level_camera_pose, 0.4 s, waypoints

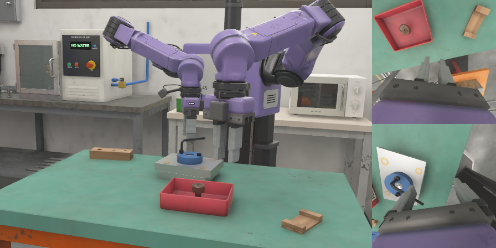R 16 258 1195, -1 100 -1, -9 1 100, 94. L 90 207 775, 0 100 0, 77 0 -63, 24. Base. Camera 360, 0 18 98, 100 -2 0
R504564549499600499491501600094 L523552444500600500577500437024 B500500500

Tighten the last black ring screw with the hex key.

R493565525500600500478500597094 L522552443500600500577500437024
